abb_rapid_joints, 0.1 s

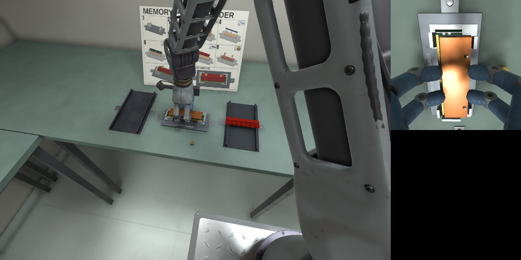R joints -36 39 107 1 35 34, 707 319 31, -1 1 -100, 100 2 -1, 29, tips 18 -23 130, 18 22 130, -18 21 130, -18 -23 130. Torso joints 435. Camera 272 203 546, 58 10 -81, 17 -98 0
MoveAbsJ [-35.9,38.9,106.8,1.2,34.6,33.6], vmax, fine, tool0;
g_MoveTo 29.3;
Set_thumb [18.4,-23.1,130.1];
Set_index [18.4,22.2,130.1];
Set_middle [-18.4,21.5,130.1];
Set_ring [-18.4,-22.5,130.2];
Set_torso [435.3];

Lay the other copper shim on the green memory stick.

MoveAbsJ [-35.9,39.2,106.8,1.1,34.2,33.6], vmax, fine, tool0;
g_MoveTo 14.5;
Set_thumb [18.4,-21.8,129.6];
Set_index [18.4,17.7,128.6];
Set_middle [-18.4,17.3,128.5];
Set_ring [-18.4,-16.9,128.8];
